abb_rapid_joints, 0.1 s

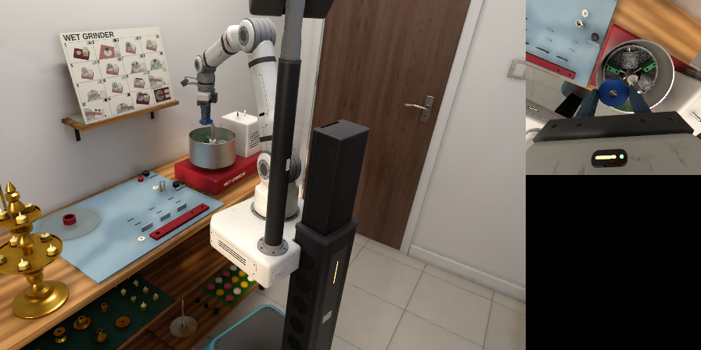R joints 10 18 101 0 60 -51, 554 -82 1085, 0 1 -100, 66 -75 -1, 55. Torso joints 522. Base. Camera -656 809 1611, 62 -64 -46, -69 -72 6
MoveAbsJ [9.5,18.4,101.4,0.3,60.4,-50.9], vmax, fine, tool0;
g_MoveTo 54.7;
Set_torso [521.8];
Set_base [0.0,0.0,0.0];

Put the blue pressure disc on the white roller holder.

MoveAbsJ [13.2,21.3,96.6,0.0,62.2,-54.4], vmax, fine, tool0;
g_MoveTo 45.2;
